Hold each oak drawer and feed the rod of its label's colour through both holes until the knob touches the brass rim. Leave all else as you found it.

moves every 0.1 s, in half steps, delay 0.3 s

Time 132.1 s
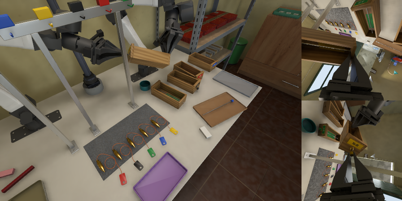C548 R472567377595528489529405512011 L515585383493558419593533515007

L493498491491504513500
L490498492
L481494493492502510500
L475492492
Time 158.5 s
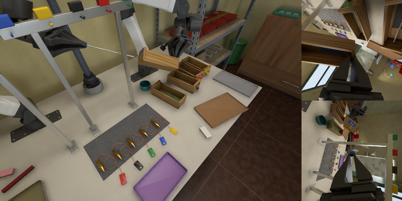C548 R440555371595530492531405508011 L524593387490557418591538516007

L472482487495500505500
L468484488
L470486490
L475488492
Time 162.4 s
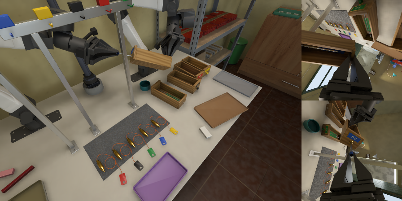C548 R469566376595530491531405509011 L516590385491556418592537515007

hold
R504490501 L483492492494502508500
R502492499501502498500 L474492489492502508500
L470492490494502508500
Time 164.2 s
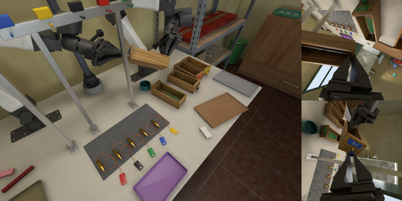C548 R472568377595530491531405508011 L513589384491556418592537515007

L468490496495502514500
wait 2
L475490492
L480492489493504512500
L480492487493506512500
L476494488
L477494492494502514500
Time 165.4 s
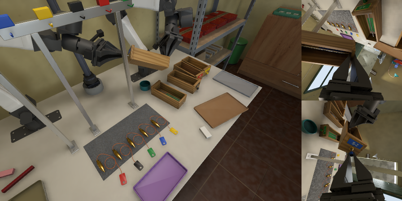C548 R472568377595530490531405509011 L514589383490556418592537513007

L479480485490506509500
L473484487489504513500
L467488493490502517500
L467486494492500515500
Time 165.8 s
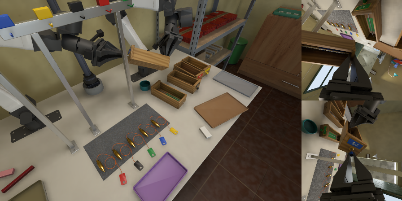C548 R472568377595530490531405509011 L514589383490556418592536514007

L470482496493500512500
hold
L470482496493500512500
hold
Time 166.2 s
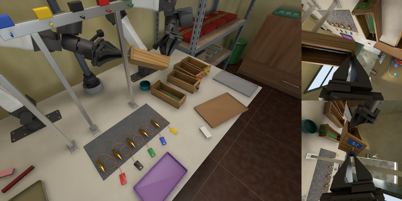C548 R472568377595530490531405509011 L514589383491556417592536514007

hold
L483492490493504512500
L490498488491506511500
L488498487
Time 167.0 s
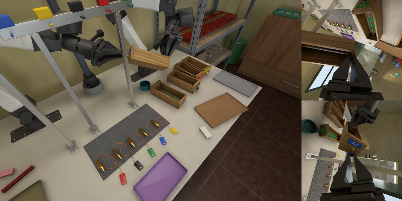C548 R472568377595530490531405509011 L514589383489555417592536512007

L481494493494500514500
L481494499495498514500
L482494501496498509500
L482488497497500505500
L483482492494504502500
L480486489494504508500
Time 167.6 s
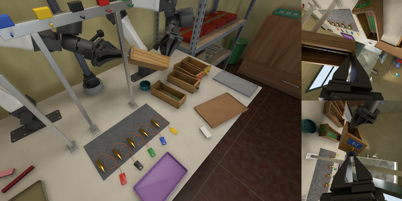C548 R472568376595530489531405509011 L514589382490555417592536512007

L475492486491506513500
L471492491492502517500
L466492499492500517500
R502492506 L466484497
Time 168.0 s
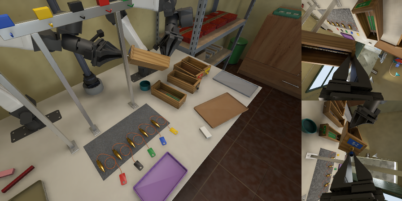C548 R472568376595530489531405509011 L514589382490554417593536512007

L465478493491504513500
L466476491
hold
hold
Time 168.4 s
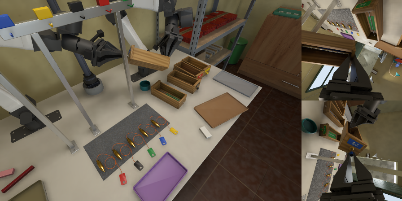C548 R472568376595530489531405509011 L514589382490554417593536512007

L474484495492502508500
L482490497
L483492492491504507500
L483496490492506508500
L479496491492504515500
L478496496492500517500
L479490500495498514500
L480484501496498507500
L480480495493502506500
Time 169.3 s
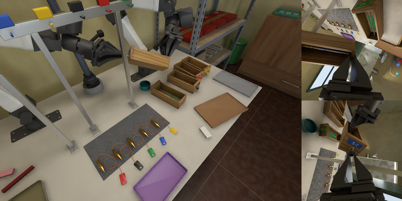C548 R472568376595530489531405509011 L514589382489554416593536511007

L478478487491506507500
L470484488491506513500
L461490488493506519500
L461492492495504518500
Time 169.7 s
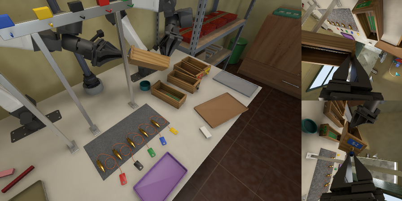C548 R472568376595530489531405509011 L514589382490554416593536512007

L462492496496502516500
L462492498
hold
hold
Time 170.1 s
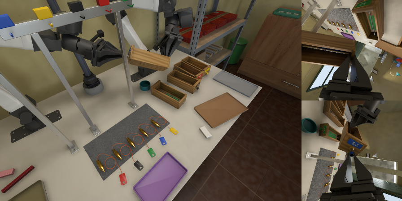C548 R472568376595530489531405509011 L514589382489554416593536511007

L481490499494502510500
L498490501493500504500
L496488501495500504500
L489486499497502503500
L485484498
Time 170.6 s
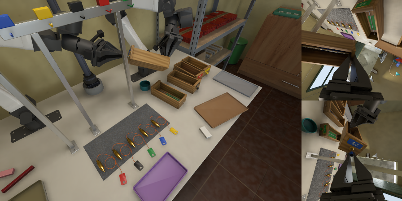C548 R472568376595530489531405509011 L514589382490554416593536512007

L485482498497500503500
L488482493495502504500
L488482487493504504500
L485488490492502508500
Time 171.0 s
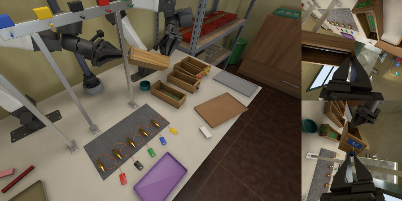C548 R472568376595530490531405509011 L514589382490554416593535512007

L480494495494500514500
L479492500495498512500
L480488503496496507500
L479484498495500505500
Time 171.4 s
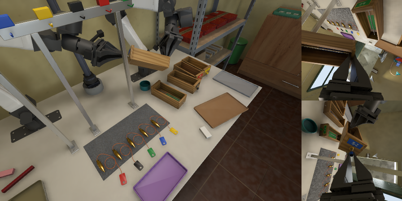C548 R472568376595530489531405509011 L514589382490554416593535512007

L478482489491506507500
L475488486491508511500
L474494489492506515500
L474494495494502514500
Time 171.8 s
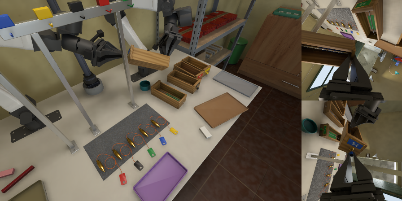C548 R472568376595530489531405509011 L514588382491554416593535512007

L474496503495498514500
L476494503497498511500
hold
hold
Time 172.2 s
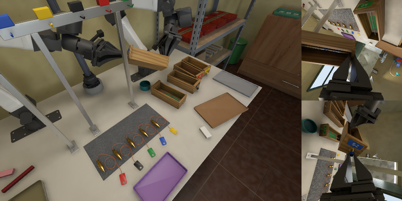C548 R472568376595530490531405509011 L513589382490554416592536512007

hold
R511492503501500496500 L486490495494500508500
R519492503499500496500 L488488493494502508500
R526494505
R526492505499500496500
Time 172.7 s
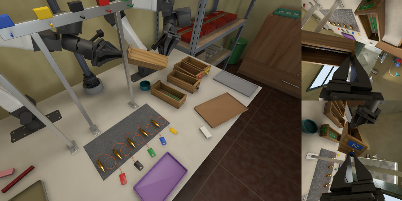C548 R472568377595530490531405509011 L512589383490554416592536513007

R519490503499500496500
R516490504
L486486494
hold
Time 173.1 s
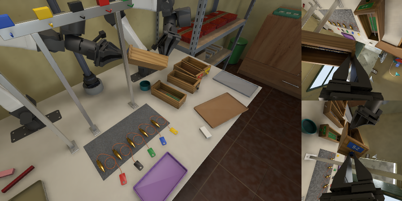C548 R475569377595530489531406511011 L512589383490554416593536512007

R511488503503500495514
R506490500501500498500
R499494498
R483494498
R466492499500500500500
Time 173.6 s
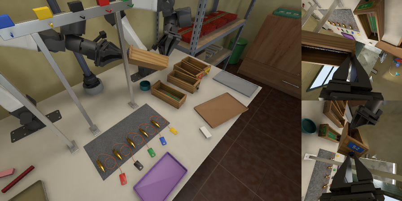C548 R475569377595530489531405511022 L512589383490554416593536512007

R465494495
hold
hold
hold
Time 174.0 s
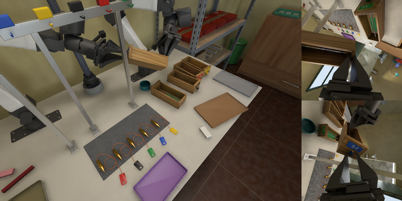C548 R473568377595529489530405511025 L512589383490554416592537512007

R471498493 L492488494493502504500
R450490491501502502500 L494490493495500504500
R430480486 L494490493
R427476485 L499490496
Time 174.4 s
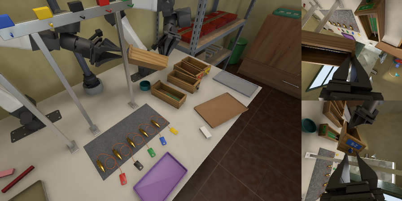C548 R471567377595529490530405511025 L512589383490554416592537512007

R432480486 L518494505500494506500
R445488488 L540500516505484509500
R462498492 L564502536514468515500
L576504552522452519500
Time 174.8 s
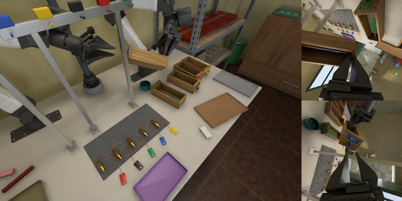C548 R461563375595529490530405510025 L512589383490554416592536512007

R491506496 L578504566525442524500
L578506572526438526500
L577510576523438525500
L578514578523438523500
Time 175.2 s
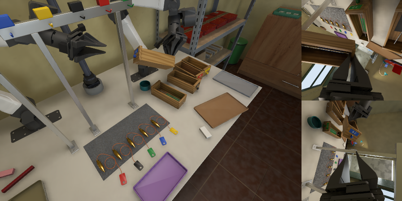C548 R455561375595529489530405510025 L521591388499561421587540529007

L575514583523436523500
L571510586521436523500
L568506589521436523500
L566504590521436523500
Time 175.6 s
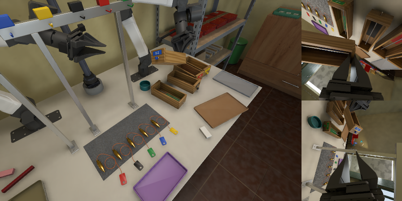C548 R455561375595529489530405510025 L535595403516576437562542566007

L565504592521434523500
L563506595521434523500
L560512596520434521500
L558516596522434521500
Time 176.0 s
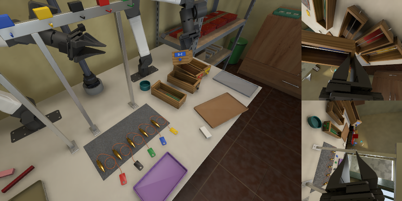C548 R455561375595529489530405510025 L544597417523586454532538587007

L555518593522436519500
L552516591520436521500
L554516589522436519500
L555516586521438517500
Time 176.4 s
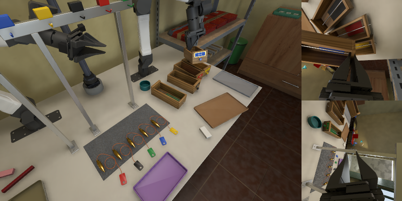C548 R455561375595529489530405510025 L554600435522595479488524596007

L551514579520444513500
L544514569517452510500
L533520551512462507500
L522526533507474504500
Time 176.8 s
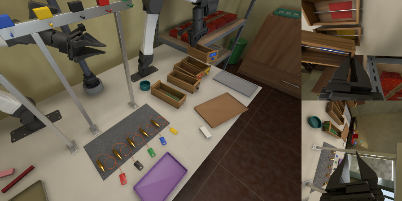C548 R455561375595529489530405510025 L561603449515599497456509589007

L515520519504484501500
hold
L512500505
L509498504499498496500
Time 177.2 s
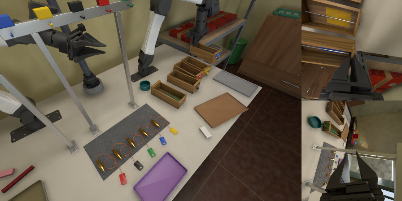C548 R455561375595529489530405510025 L566608458507599509436498577007

L511502501
R498502499500500500500 L510518499497500497500
R500498500 L511536495
R500496500 L507552494495500497500
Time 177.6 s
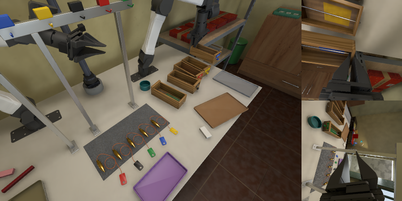C548 R455561375595529489530405510025 L566609459507599510434497575007

L501560496
L500560494
L502556493
L503548495
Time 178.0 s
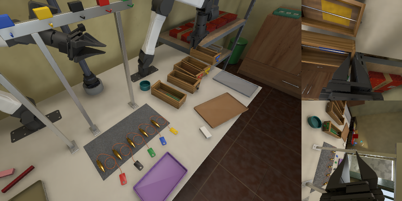C548 R456561374595529489530405510025 L567613459507599510434497575007

L503538495
L503526495
L503512495497500497517
L503504497
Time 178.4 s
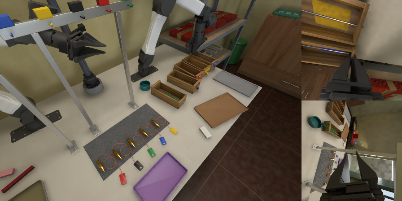C548 R455561375595529489530405510025 L566622459506599510434497575007

L503498497499500496500
hold
hold
hold
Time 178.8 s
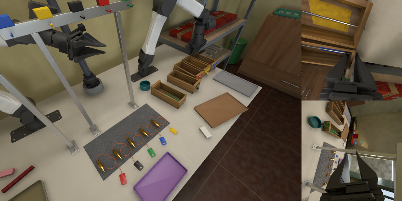C548 R455561375595529489530405510025 L566624459507599510434497575024

L503470495501500498500
L504442491503500497500
L508412485
L517396472507502494500
L527410439508502492500
L533432402509500489500
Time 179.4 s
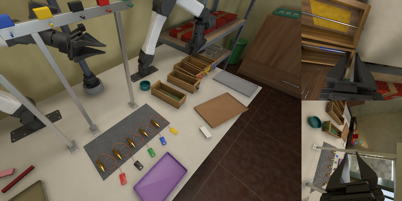C548 R455561375595529489530405510025 L566622458506599510434497575024

L536450376511500489500
L536456368513500488500
L536466374513500488500
L534476383513500488500
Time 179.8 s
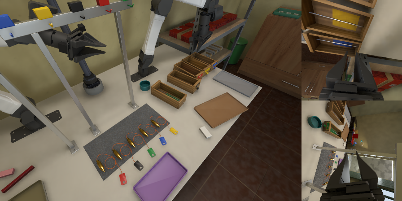C548 R455561375595529489530405510025 L570609450509599513435496576024

L530478392511500489500
L526480406509500489500
L521484419508500490500
L515492434508500492500
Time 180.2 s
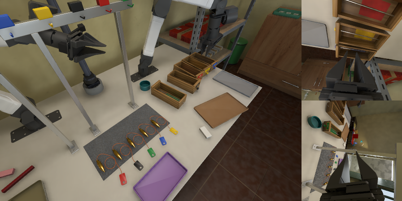C548 R455561375595529489530405510025 L576604426515597520435494576024

L509498456
hold
hold
hold
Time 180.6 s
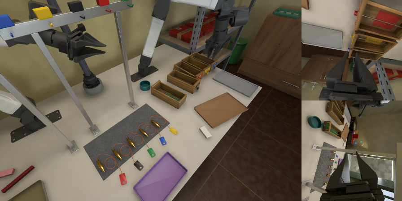C548 R455561375595529489530405510025 L579601412522595524435496576024

R500498500500500500540 L504500501502498499540
R500498500500500500540 L504500501502498499540
R501498502500500500537 L504500501502500499540
L504500501502500501523
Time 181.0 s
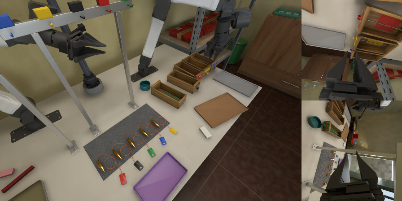C548 R456561374595529489530405510027 L579601410522594525435496576024

hold
L502500501
hold
hold
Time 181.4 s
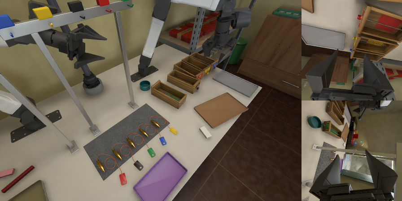C548 R455561375595529489530405510075 L579601410522594525435495576075

hold
hold
hold
hold
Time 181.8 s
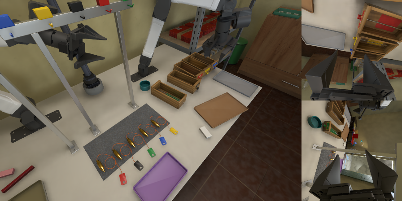C548 R455561375595529489530405510075 L579601410522594525435495576075

hold
hold
hold
hold
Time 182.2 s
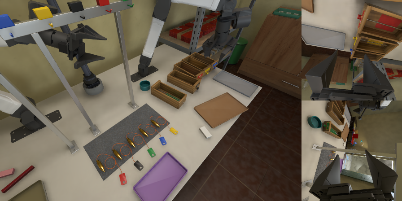C548 R455561375595529489530405510075 L580601410522594525435495576075

hold
hold
hold
hold
hold
hold
hold
hold
hold
hold
hold
hold
hold
hold
hold
hold
hold
hold
hold
hold
hold
R500498500
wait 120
done
